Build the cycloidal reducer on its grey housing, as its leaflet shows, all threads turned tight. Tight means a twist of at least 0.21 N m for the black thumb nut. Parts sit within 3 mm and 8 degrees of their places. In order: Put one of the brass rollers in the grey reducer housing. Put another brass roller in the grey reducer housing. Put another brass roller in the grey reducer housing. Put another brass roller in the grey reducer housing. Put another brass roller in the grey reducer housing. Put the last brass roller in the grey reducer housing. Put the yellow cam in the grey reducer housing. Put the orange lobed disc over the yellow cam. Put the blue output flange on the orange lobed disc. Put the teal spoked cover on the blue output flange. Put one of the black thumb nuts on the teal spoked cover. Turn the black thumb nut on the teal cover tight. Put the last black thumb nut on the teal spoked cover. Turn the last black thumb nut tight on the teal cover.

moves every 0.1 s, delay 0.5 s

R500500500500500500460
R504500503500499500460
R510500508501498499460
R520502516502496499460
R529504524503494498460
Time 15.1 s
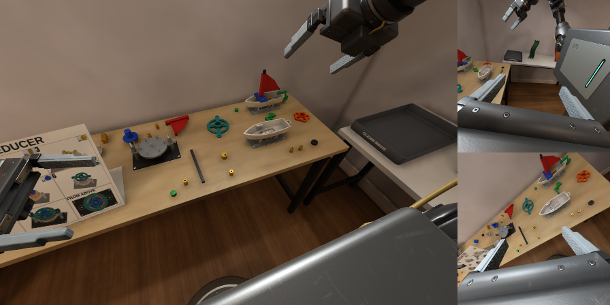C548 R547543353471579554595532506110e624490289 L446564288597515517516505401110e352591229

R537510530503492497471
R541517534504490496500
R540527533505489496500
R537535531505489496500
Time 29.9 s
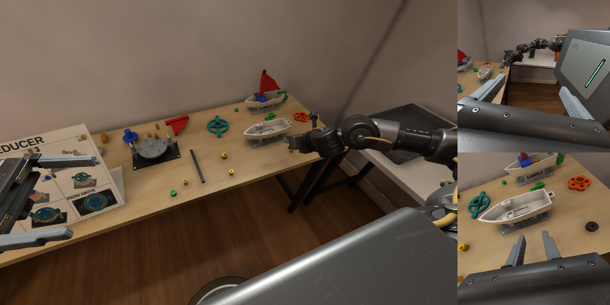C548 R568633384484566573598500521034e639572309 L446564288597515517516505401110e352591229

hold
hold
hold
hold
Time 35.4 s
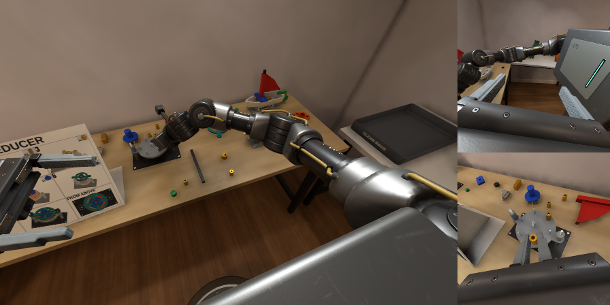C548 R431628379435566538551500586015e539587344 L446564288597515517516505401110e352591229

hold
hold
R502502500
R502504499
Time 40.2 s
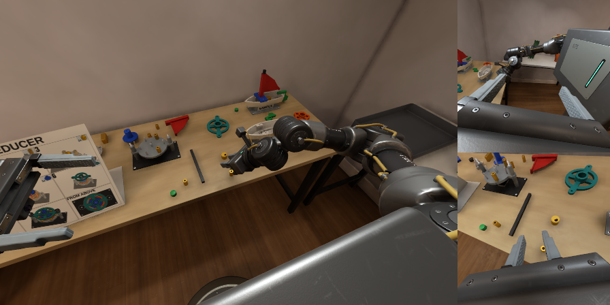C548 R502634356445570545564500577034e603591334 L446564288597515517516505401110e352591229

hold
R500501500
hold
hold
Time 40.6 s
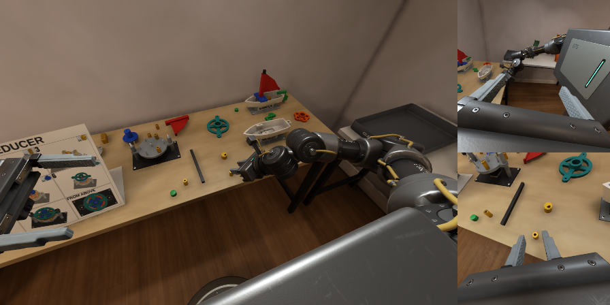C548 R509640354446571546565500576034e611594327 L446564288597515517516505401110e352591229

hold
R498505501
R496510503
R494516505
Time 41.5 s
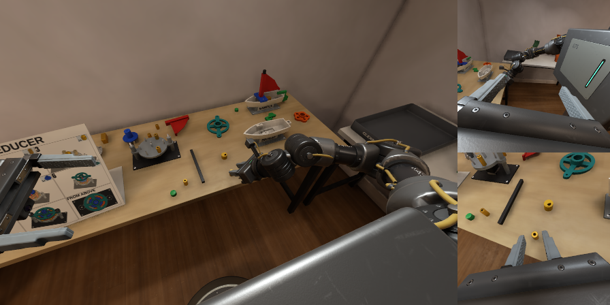C548 R508644355446571546565500576034e611597326 L446564288597515517516505401110e352591229

R498505501
hold
hold
hold
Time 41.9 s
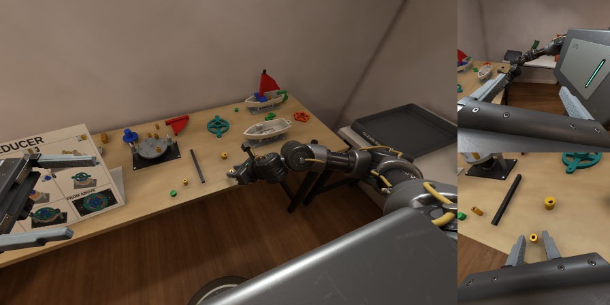C548 R505650358446571546565500576034e609602324 L446564288597515517516505401110e352591229

R500500500500500500466
hold
hold
hold
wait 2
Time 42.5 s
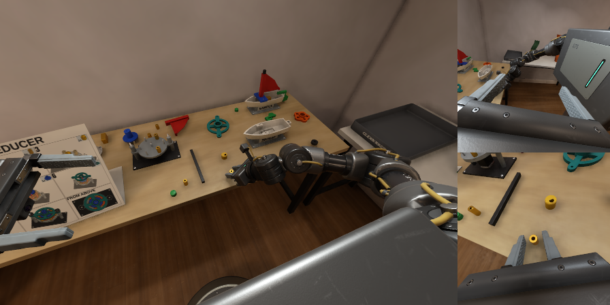C548 R505652358446571546565500576034e608603323 L446564288597515517516505401110e352591229

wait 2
R500491500
R498481500
R493468501500499500500
R486461502500498500500
R473459505500497500500
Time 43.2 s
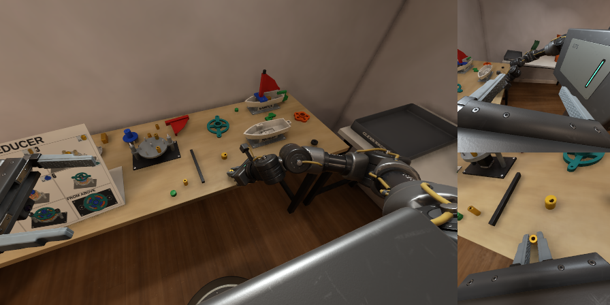C548 R505652358446571546565500576015e608603323 L446564288597515517516505401110e352591229

R461462507499497500500
R450470509499497499500
R444477510500497499500
R440486510500496499500
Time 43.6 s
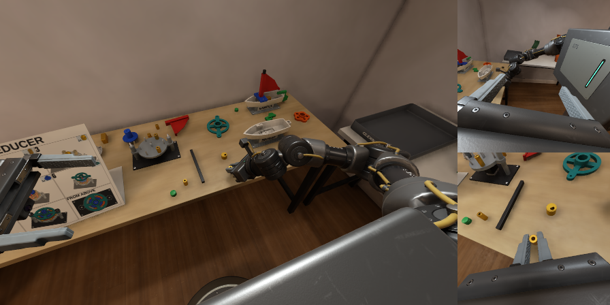C548 R503644358445570546564500577015e607600327 L446564288597515517516505401110e352591229

R440491509500497500500
R440496509500497500500
R440498510501497501500
R439499511501497501500
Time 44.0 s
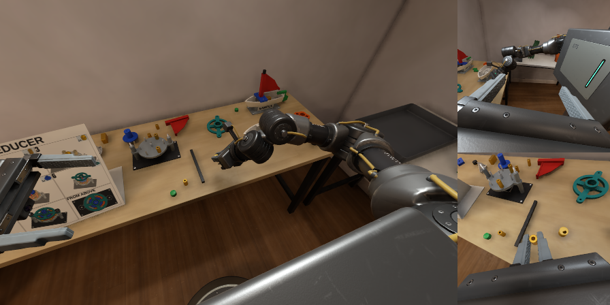C548 R488631361444571543561500579015e591592339 L446564288597515517516505401110e352591229

R439499511500497501500
R439499510500497500500
R440500510500497500500
R442500510501497501500
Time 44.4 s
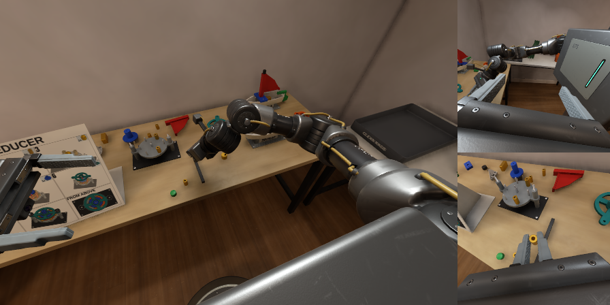C548 R465628366443571540557500582015e568590346 L446564288597515517516505401110e352591229

R447499510501497501500
R456499508
R467500506500498501500
R481504504
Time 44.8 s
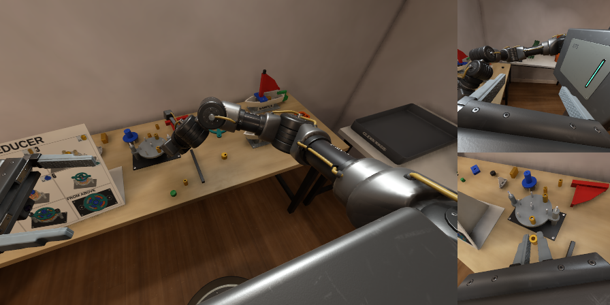C548 R441628370441571537554500584015e548588346 L446564288597515517516505401110e352591229

R493507502
R500508501
R502505500
R501502501
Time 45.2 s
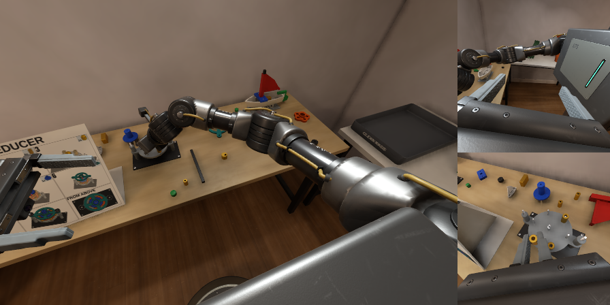C548 R422628374439571536551500586015e529584342 L446564288597515517516505401110e352591229

hold
R500500500
hold
hold
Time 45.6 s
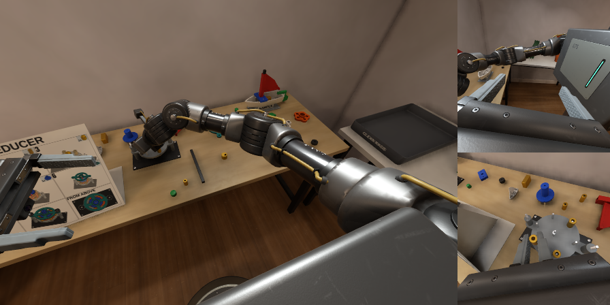C548 R419630374439571535550501587015e524584341 L446564288597515517516505401110e352591229

R501501500
R501503501501500500500
R501505501
R501505500
R500506500
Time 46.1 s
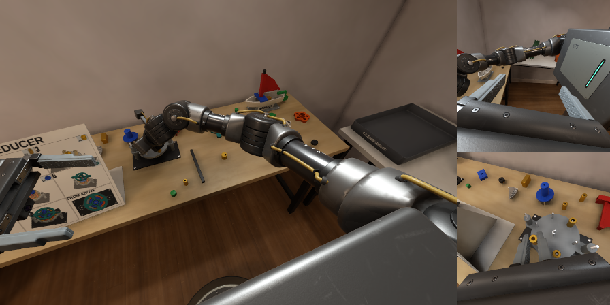C548 R419631374439571535550501587015e524584341 L446564288597515517516505401110e352591229

R500507500
R500509500
R500511500
R500511500
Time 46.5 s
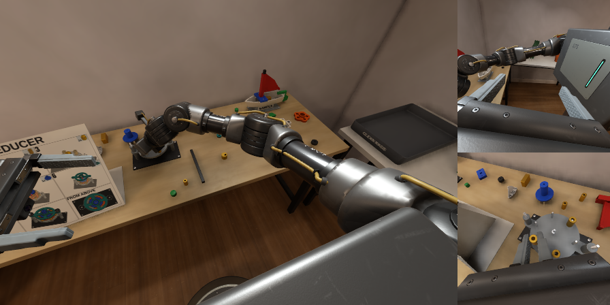C548 R419632375439570536550500587015e525585341 L446564288597515517516505401110e352591229

R500510500
R500507500
R500505500
hold
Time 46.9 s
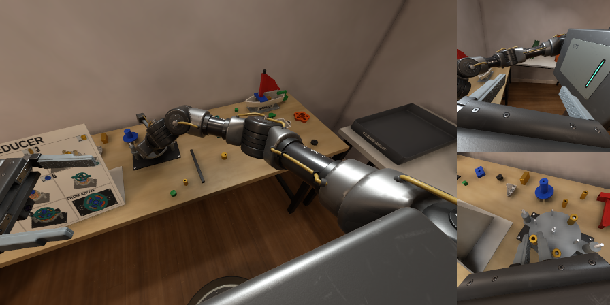C548 R419635375439570536550500587015e525586340 L446564288597515517516505401110e352591229

hold
R500501500500500500510
R500501500500500499508
hold
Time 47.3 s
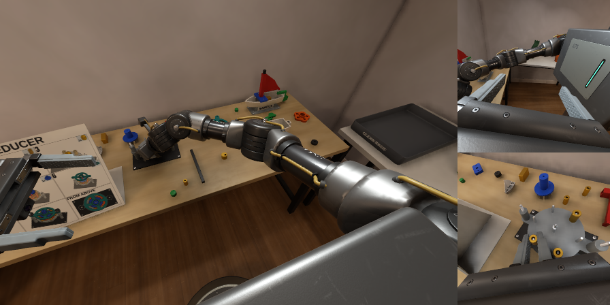C548 R419638375439570536550500587015e525588339 L446564288597515517516505401110e352591229

hold
hold
hold
hold
hold
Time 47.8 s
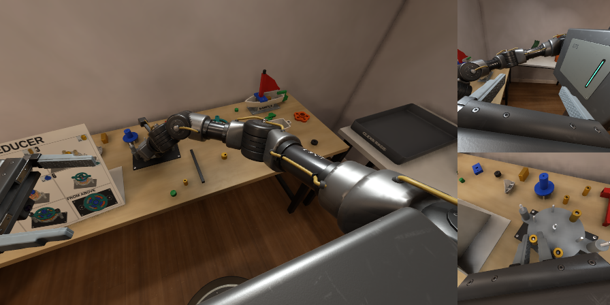C548 R419639375439571536550499587023e524588339 L446564288597515517516505401110e352591229

R500492500 L500500500500500500460
R501483500 L501500501500500500460
R503470499500498500500 L503500508500499501460
R507464496499496500500 L505501517499497502460
R520464490499493499500 L509504531499493504460
R533470484499491499500 L512508541498489506464
R546480479499490498500 L514515550497486508500
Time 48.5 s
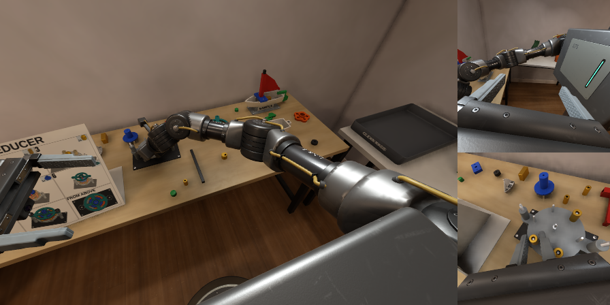C548 R419638375439571536550499587023e524587339 L446564288597515517516505401110e352591229

R551488476499489498500 L514522553496484509500
R553495474499489498500 L513531552495484510500
R552498474499489498500 L511539548494483510500
R553500474499489498500 L509546543494483509500
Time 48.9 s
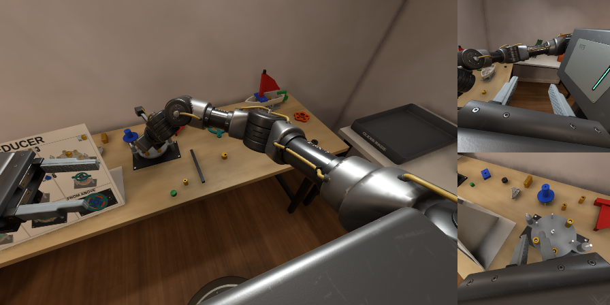C548 R422626373438571533546500589023e528582343 L447564294596517521520505402056e353591236

R554500474499489498500 L508552537494483509500
R554501474499489498500 L506555530494483508500
R553501473499489497500 L504557525493483508500
R553502473499489497500 L502560522493482508500
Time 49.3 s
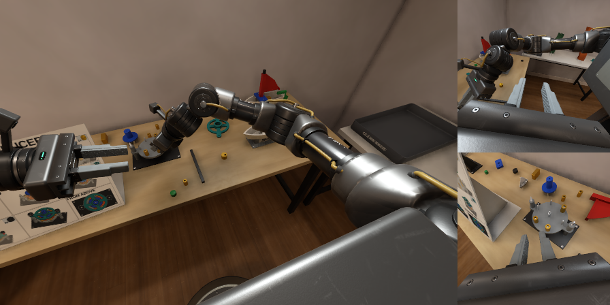C548 R440620364435572524534499594023e545581348 L453572313588529537537504407034e358591251

R552501474499489498500 L501561520492482508500
R547501477499490498500 L501562518492483507500
R540501480499491498500 L502560517492483506500
R530501485499494499500 L501559516492484506500
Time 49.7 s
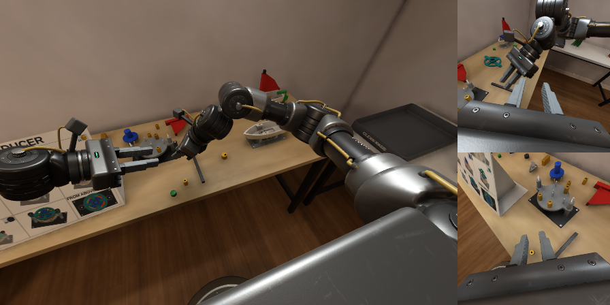C549 R460619354434574514521499598023e564582348 L456591327575542551556502417034e366596260

R520501489499496499500 L500554515492484505500
R511501494 L500545512493487504500
L501535509495491502500
L500524504
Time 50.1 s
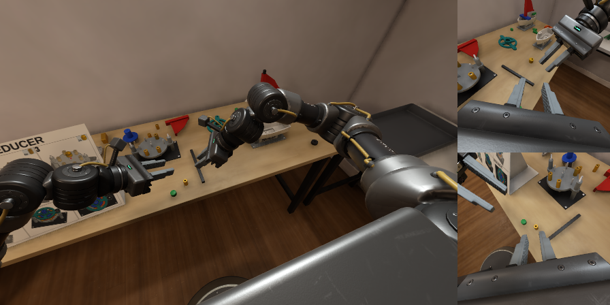C548 R479619344435576505507499600023e583582346 L457613336558554561572501431034e374606262

L499516501499498501500
L499509500
L500505500
hold
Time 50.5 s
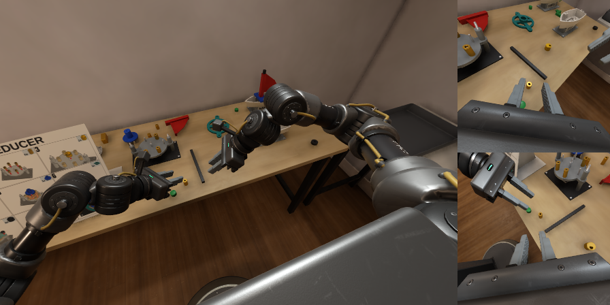C548 R488620339436577501501500600023e591581344 L458634341541564565584500446034e383615262

hold
hold
L501505503
L503510506
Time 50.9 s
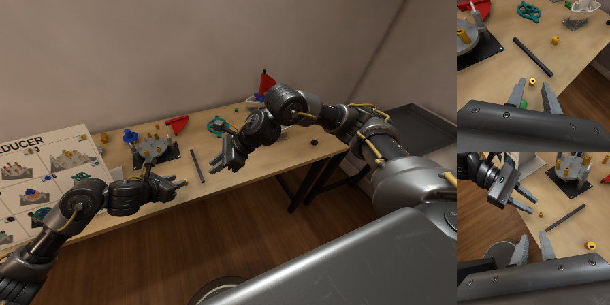C548 R488620339436577501501500600023e591581344 L458641343538566565586500450034e386619260

L506516509
L507518510
L506518510
L504515508
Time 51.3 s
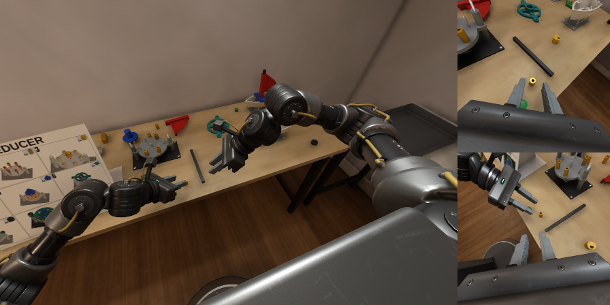C548 R488620339436577501501500600023e591581344 L458642343538566565586500450034e386619260

L503512506
L503508504
hold
L501501501
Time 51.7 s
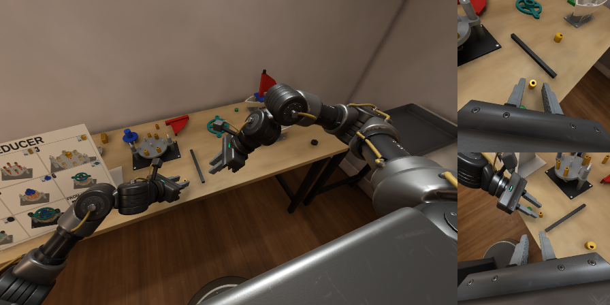C548 R488620339436577501501500600023e591581344 L460648346538566565586500450034e389622259

hold
hold
hold
L500500500500499500466
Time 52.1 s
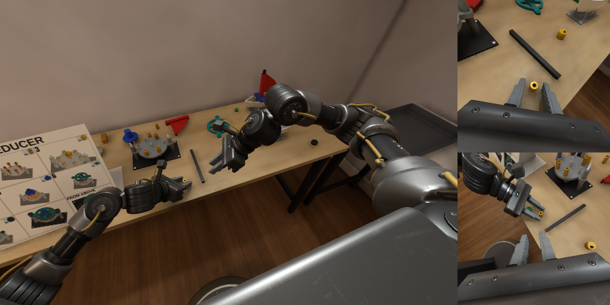C548 R488620339436577501501500600023e591581344 L462652349538566565586500450034e392624258

Le503503497
hold
hold
hold
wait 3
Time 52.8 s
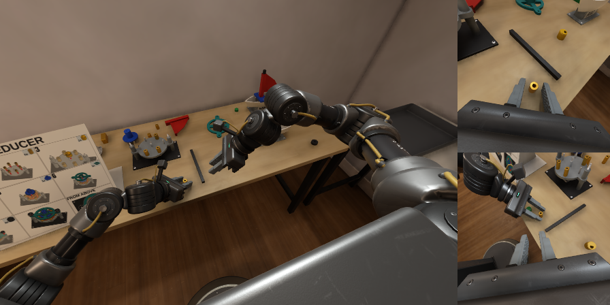C548 R488620339436577501501500600023e591581344 L462652349537566565587500450029e393625258

L496493503
L492484507
L484473515500494499500
L479466520500488499500
L472459526500482500500
L468457530500480501500
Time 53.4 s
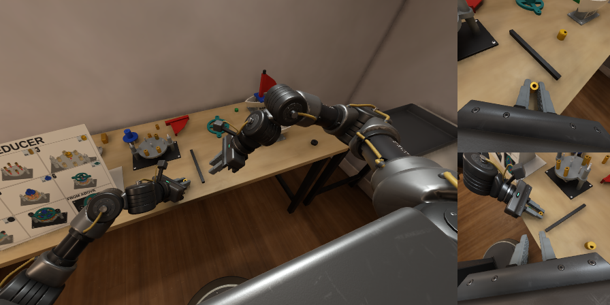C548 R488620339436577501501500600023e591581344 L462652349537566565587500450015e393625258

L463458534500478500500
L461463535500478500500
L457469538500478500500e507476529
L455477539500478501500
